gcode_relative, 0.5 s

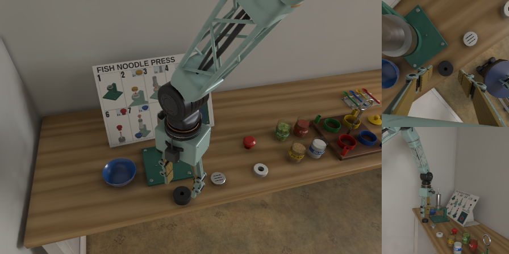R 679 412 84, 0 0 -100, -70 -71 0, 82. Camera 214 533 802, 68 -21 -70, -26 -97 3

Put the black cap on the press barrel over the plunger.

G91 G1 X0.1 Y-0.3 Z-24.5
